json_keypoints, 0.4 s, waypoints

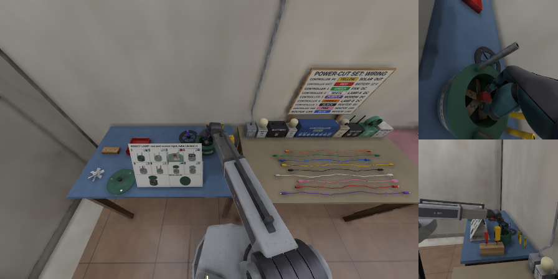R 661 392 83, 12 -18 -98, 40 91 -11, 3, tips 16 31 122, 15 65 122, 7 33 78, -8 29 70, -16 30 61. Base. Camera 29 192 893, 62 17 -77, 27 -96 0
{"arm": {"points": [646.4, 412.6, 200.6, 656.3, 381.2, 84.7, 665.3, 401.8, 82.1], "thumb": [15.9, 31.2, 121.9], "index": [15.4, 64.8, 122.5], "middle": [7.1, 32.7, 77.6], "ring": [-8.1, 29.4, 70.3], "little": [-16.4, 30.4, 60.8]}, "base": [0.0, 0.0, 0.000]}

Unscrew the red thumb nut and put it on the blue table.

{"arm": {"points": [636.4, 394.4, 201.2, 664.8, 382.7, 84.7, 656.3, 400.6, 82.6], "thumb": [17.3, 49.9, 114.9], "index": [18.4, 46.6, 117.6], "middle": [6.9, 31.4, 72.4], "ring": [-8.1, 28.5, 65.1], "little": [-16.6, 31.1, 57.1]}, "base": [0.0, -0.1, 0.000]}
